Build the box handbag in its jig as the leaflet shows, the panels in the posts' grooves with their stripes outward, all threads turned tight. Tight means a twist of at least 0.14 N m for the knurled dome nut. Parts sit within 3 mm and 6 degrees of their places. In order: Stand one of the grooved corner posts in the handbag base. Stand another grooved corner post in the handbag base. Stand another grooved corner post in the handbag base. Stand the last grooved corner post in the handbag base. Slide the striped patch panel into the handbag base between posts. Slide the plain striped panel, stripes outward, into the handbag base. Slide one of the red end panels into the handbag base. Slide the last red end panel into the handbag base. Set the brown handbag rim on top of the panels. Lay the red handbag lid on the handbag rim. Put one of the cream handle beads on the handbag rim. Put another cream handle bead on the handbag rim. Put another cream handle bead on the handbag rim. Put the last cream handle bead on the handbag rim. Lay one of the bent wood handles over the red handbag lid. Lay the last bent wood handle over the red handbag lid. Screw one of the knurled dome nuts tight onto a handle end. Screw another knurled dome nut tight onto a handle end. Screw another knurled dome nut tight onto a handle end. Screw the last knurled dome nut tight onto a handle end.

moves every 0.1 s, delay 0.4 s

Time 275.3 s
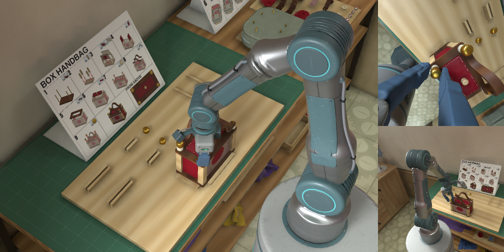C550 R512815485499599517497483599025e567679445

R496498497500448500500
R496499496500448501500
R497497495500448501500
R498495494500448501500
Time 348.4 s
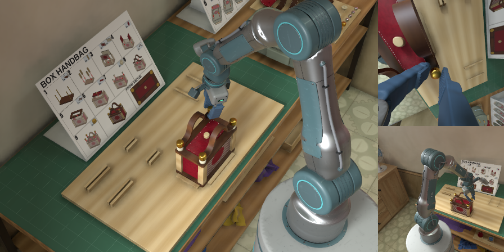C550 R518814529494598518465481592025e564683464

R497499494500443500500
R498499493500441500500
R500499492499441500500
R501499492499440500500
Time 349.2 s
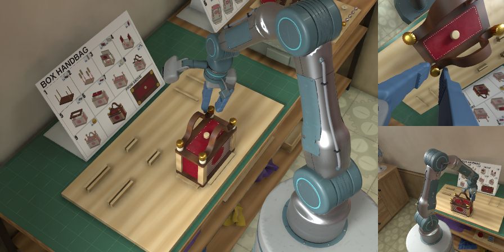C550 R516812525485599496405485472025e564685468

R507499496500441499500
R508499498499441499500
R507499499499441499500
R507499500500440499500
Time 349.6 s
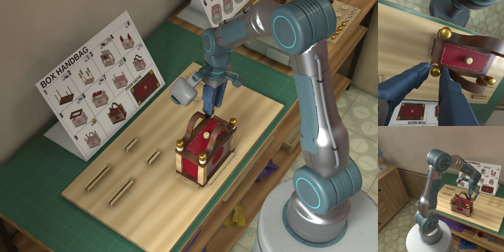C550 R518812523493599487457485411025e562686471

R507499502500440499500
R507499504500441499500
R505500505500441499500
R503501505500441500500
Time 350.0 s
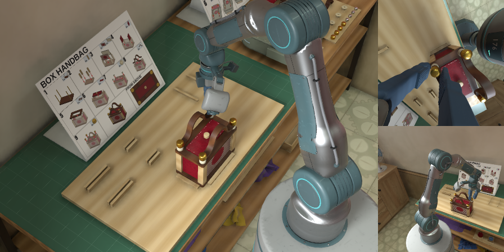C550 R521812523506599486537485408025e559688472

R502502504500449500500
R500502503501464499500
R500502502501480499475
R499501500501492500500
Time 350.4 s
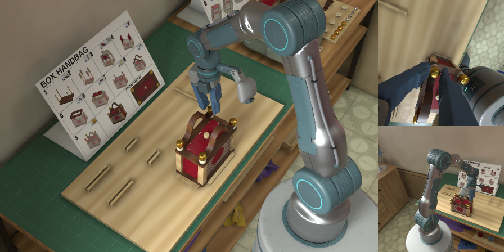C550 R523813525515599495593484465025e558687471

hold
R500499499
hold
hold
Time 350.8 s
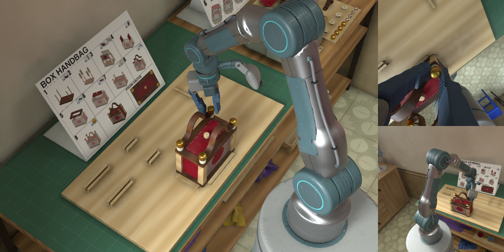C550 R523814526516599501599484500025e557687470

R500499498500512500500
R500499496500533500500
R499499494500551501500
R498499494500557501500
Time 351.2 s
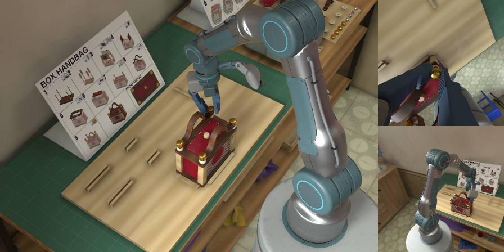C550 R523814526516599502599484500021e557687470

R496499495500558501500
R496499496500557501500
R495499496500558501500
R495499497501558501500
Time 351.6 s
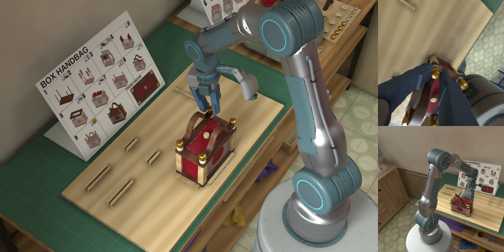C550 R522814524514599492582484445021e557688472

R494499499501558501500
R495499500500557501500
R495499501500557501500
R495499502501557500500
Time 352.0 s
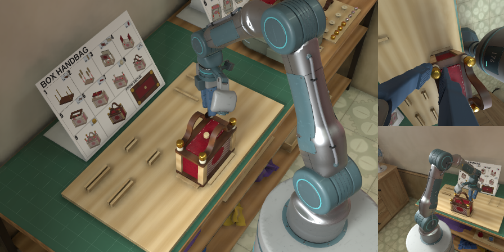C550 R520814523503599485516485403021e559688473

R496499503501558500500
R497499504501558501500
R498499505501557501500
R499499505501557501500
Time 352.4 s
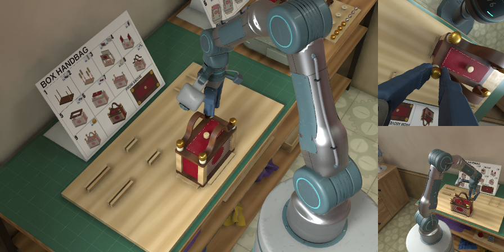C550 R518814523491599488441485420020e562687472

R501499505500557500500
R502499505500558500500
R503499505500557501500
R504499504501556500500
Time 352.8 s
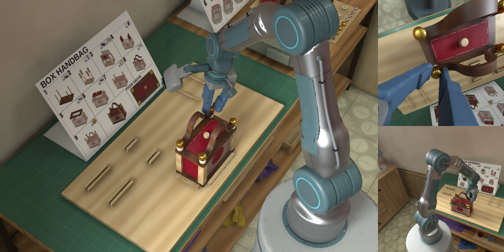C550 R516814525484599499402484487020e564685468

R505499503501554500500
R505499502501553500500
R505499501501547500500
R504499500500529500500
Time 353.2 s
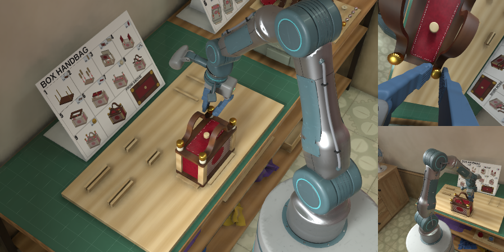C550 R517814528487599510422484561020e564684466

hold
hold
R501499499500500500510
R501499499500500500505
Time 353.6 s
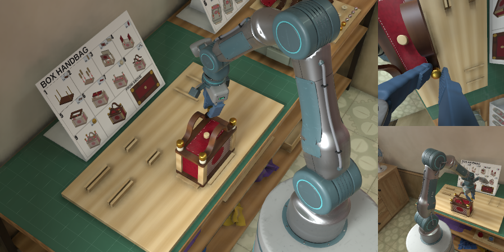C550 R518814529495599516472483594020e563684464

hold
hold
hold
R500498499500494500500
R499496499500486500500
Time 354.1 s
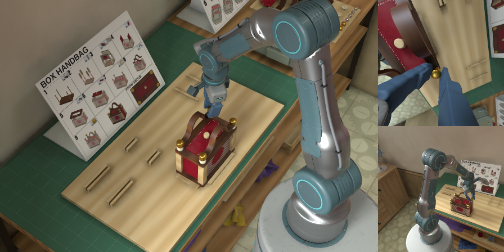C550 R518814529495599516473483595025e563684464

R497495499500472500500
R496495497500458500500
R496496496500448500500
R496497495500444500500
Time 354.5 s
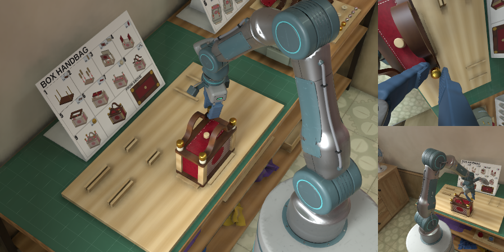C550 R518814529495599516468483593026e563684464

R497498494500443500500
R498499493499442500500
R500499492499441500500
R501499492499440500500
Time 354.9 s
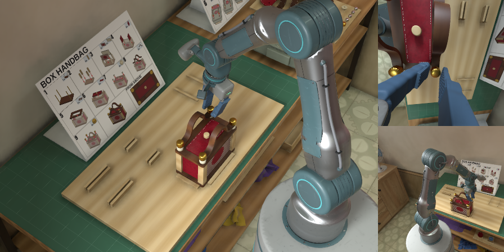C550 R517813528488599511421484560026e565683465

R503499492500440500500
R504499493499440500500
R505499494499441500500
R506499495499441500500
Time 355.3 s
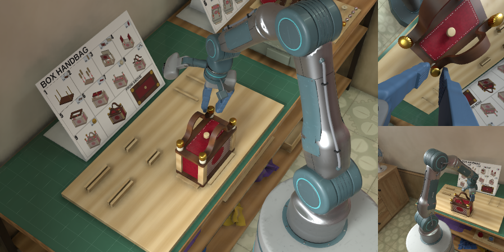C550 R516812525485599499402485484026e564685468

R507499496500441500500
R508499497500440499500
R508499499500440499500
R507499500500441499500
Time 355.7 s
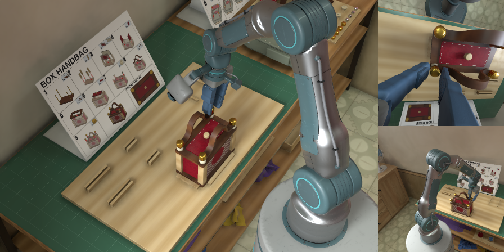C550 R517813523491599488446485417026e562686471

R507499502500441499500
R506499503500441499500
R505500505500441499500
R504501505500441499500
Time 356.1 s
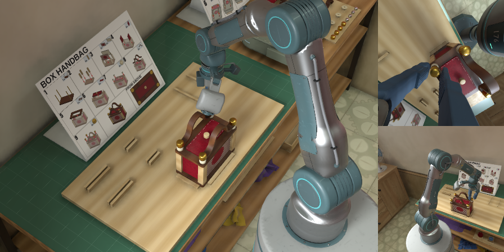C550 R520813523504599486525485404026e560687472

R503502505500448499500
R500502503501462499500
R499502502501478500474
R499501500500491500500
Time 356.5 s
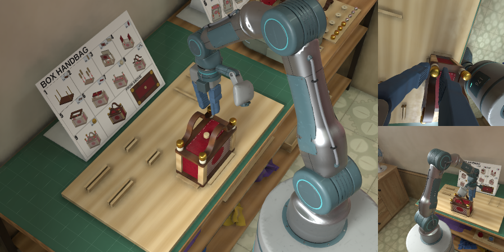C550 R522813524514599493587485454026e558688471

R500499500500498500500
hold
R501499498501511500500
R500499496501532501500
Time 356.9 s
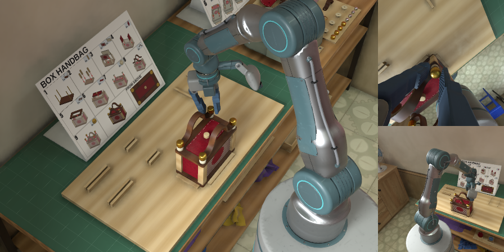C550 R523814526516599501599484500022e557687470

R499499495500549501500
R498499494500557501500
R497499495500558501500
R496499496500558501500
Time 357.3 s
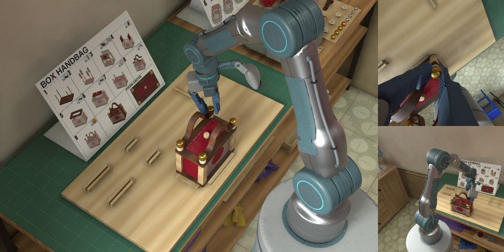C550 R522814525517599500598483491020e557688470

R496499497500558501500
R495499498500558501500
R495499499501558501500
R495499500501558501500
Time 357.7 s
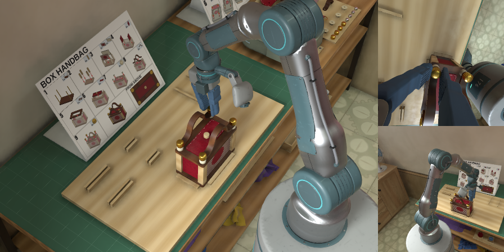C550 R521814523511599489563484424020e558689473

R495499501500558501500
R496499502500557501500
R496499503500557500500
R497499504501558500500
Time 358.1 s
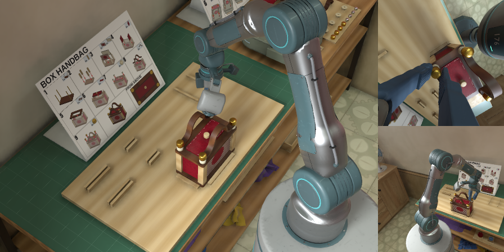C550 R519814523499599485489485402020e561688473

R498499504501558500500
R499499505501558501500
R501499505501557501500
R502499505501557501500
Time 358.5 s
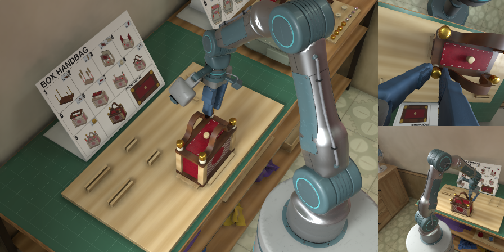C550 R517814524488599490422484440020e563686471

R503499504500557500500
R504499504500556500500
R504499503500555500500
R505499502501554500500
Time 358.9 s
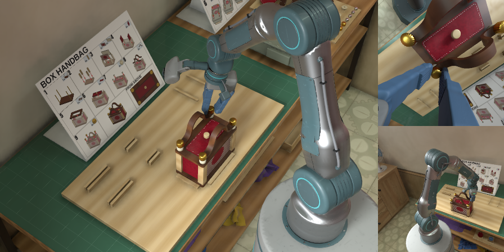C550 R516814526484599503402484514020e565684467

R505499501501548500500
R503499500501530500500
R502499499500512500500
hold
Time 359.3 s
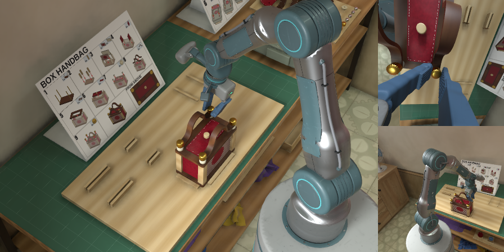C550 R518814528490599513441484579020e564684465

hold
hold
R501499499500500500510
R501499499500500500505
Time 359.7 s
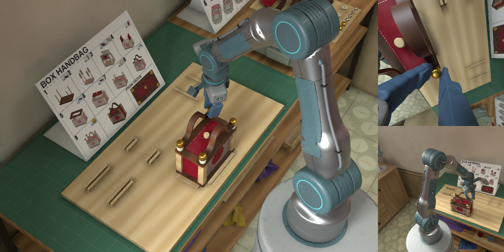C550 R519814529496599516473483595020e563684464

hold
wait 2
R500498499500495500500
R499496499500487500500
R497495499500474500500
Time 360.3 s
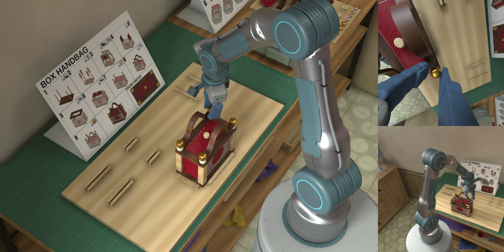C550 R519814529496599516473483595025e563684464

R496495497500459500500
R495496496500449500500
R496497495500445500500
R497498494499443501500
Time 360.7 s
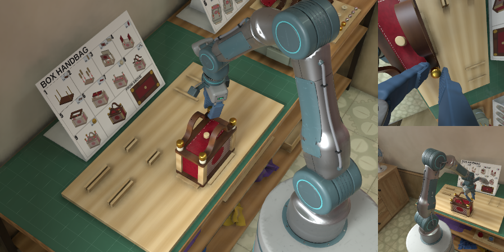C550 R518814529494599516462483591025e564683464

R498499493499442500500
R500499492499441500500
R501499491500440500500
R503499492499440500500
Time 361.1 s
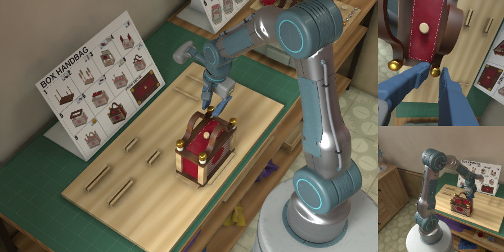C550 R516813527486599509412484545025e565684466

R504499493499440500500
R505499495499440500500
R506499495499441500500
R507499496500441500500
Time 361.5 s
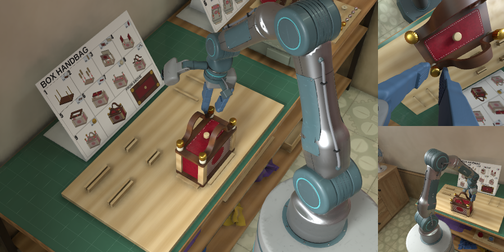C550 R516813525485599496407485466025e564685469

R508500497500441499500
R508499499500440499500
R507499500500441499500
R506499502500441499500
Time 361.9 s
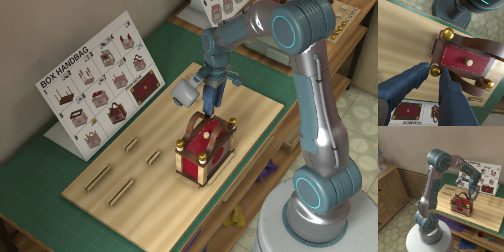C550 R518813523494599486462485409025e562687472

R506499503500441499500
R505499504500441499500
R505500505500441499500
R503502505500446499500
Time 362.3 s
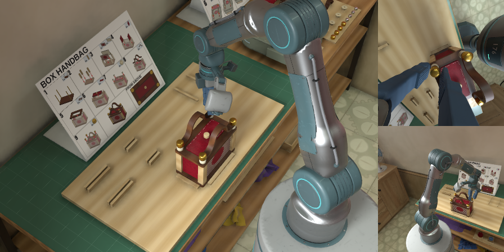C550 R521813523506599487542485411025e559688472

R500503504500460500500
R499502502501477500475
R500501500501490500500
hold
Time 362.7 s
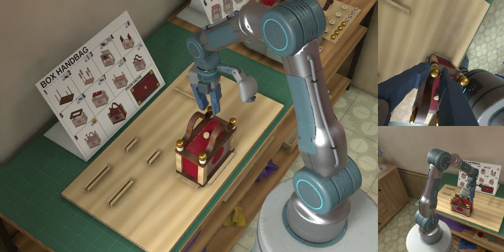C550 R523813525515599496594484471025e558687470

hold
R501499498500509500500
R500499496500530500500
R499499494500548500500
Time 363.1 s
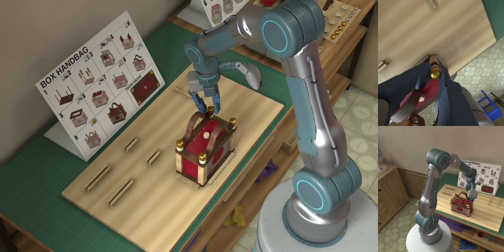C550 R522814526516599501599484500020e557687470

R498499494500556501500
R497499494500557501500
R496499495500558501500
R496499496501558501500
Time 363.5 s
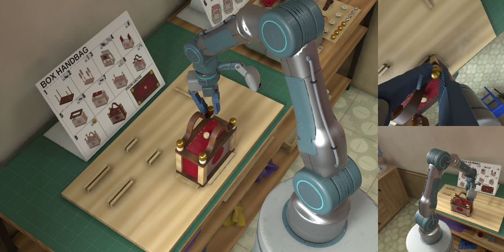C550 R522814525516599497595484475020e557688471

R495499497501558501500
R495499498500557501500
R495499500500557501500
R495499501500557500500
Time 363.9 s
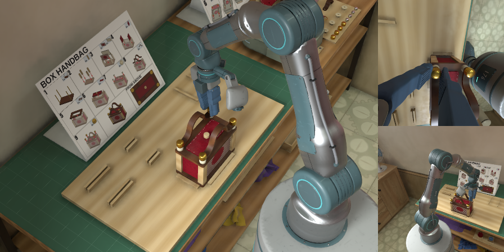C550 R521814523508599487548484414020e558688473

R495499502500558500500
R496499503501558501500
R497499504501558501500
R498499504501557500500
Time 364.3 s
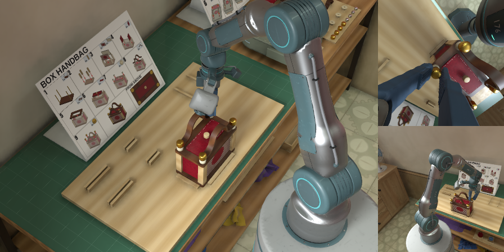C550 R519814523496599485472485405020e561687473

R499499505501557500500
R500499505501557500500
R501499505501557500500
R503499505501557501500
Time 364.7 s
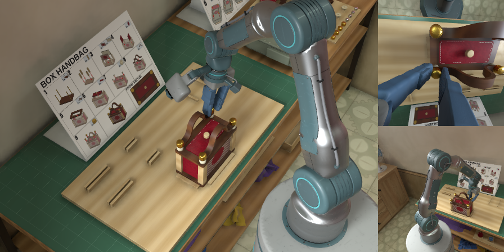C550 R517814524486599493412484455020e564686470

R504499504501555501500
R504499503500553501500
R505499503500552500500
R505499502500550500500
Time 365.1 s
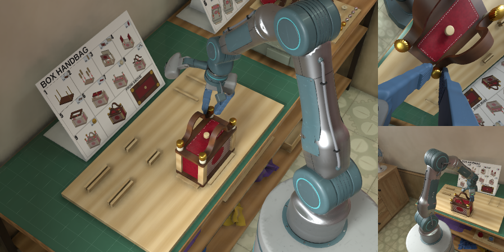C550 R517814527485599506407484532020e564684466

R504499501501535500500
hold
R501499499500503500500
hold
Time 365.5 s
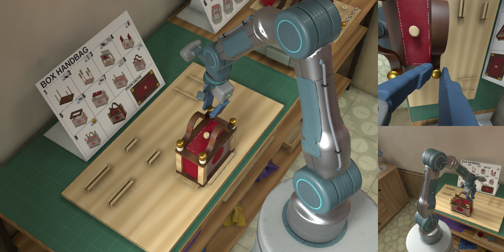C550 R518814528492599515453483587020e563684465

hold
R501499499500500500510
R501499499500500500506
hold
hold
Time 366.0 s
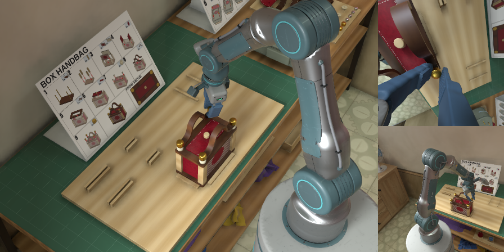C550 R519814529495599517473483595020e563684465

hold
hold
R500498499500496500500
R499497499500489500500
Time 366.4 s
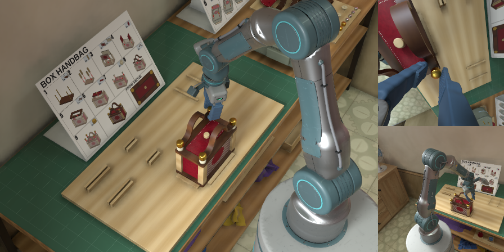C550 R519814529495598517473483595026e563684465

R498495499500477500500
R496495498500462500500
R495495497500451500500
R496497495500446500500
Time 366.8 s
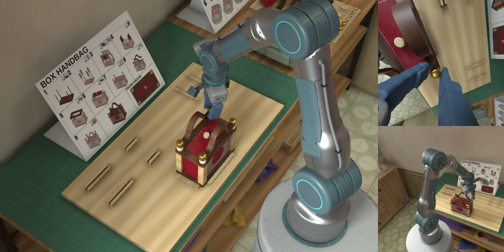C550 R518814529494599516467483593026e563684464

R497498494500445500500
R498499493500444500500
R499499493499442500500
R501499492499440500500
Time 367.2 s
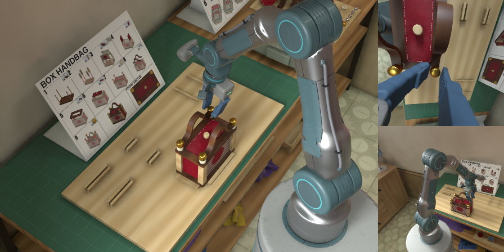C550 R517813528487599510420484557026e565683465

R502499492499440500500
R504499492500440500500
R505499494500441500500
R506499495499441500500
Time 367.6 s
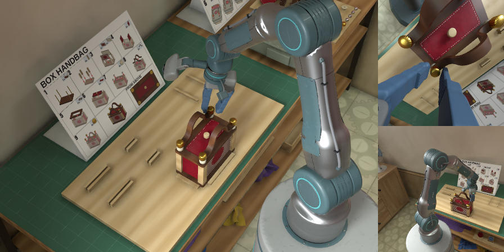C550 R516813525485599498403484482026e564685468

R507499496499441499500
R507499497500440499500
R507499498500440499500
R507499499500441499500
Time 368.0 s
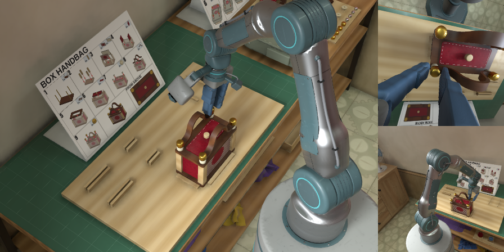C550 R518813523491599488448485416026e562686471

R508499501500441499500
R507499503500441499500
R506499504500441499500
R504500505500441499500
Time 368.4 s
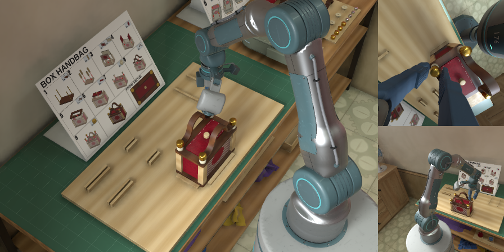C550 R520813523504599486527485405026e560688472

R503501505500443499500
R501502504500456499500
R500503503500472500474
R500502501501487500500
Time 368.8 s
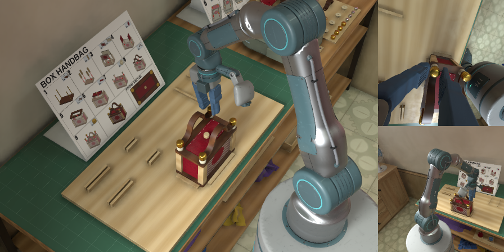C550 R523813524514599494588485456026e558688471

R500500500
hold
R500498498500504500500
R500498497500522500500
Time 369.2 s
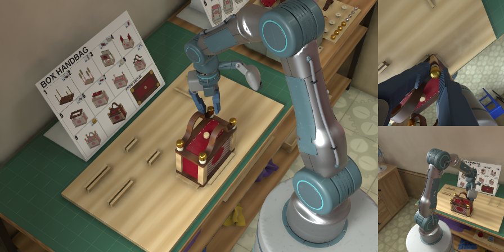C550 R523815526516599501599484500024e557688470

R499499495500543501500
R498499494500556501500
R497498494500558501500
R496498495500557500500
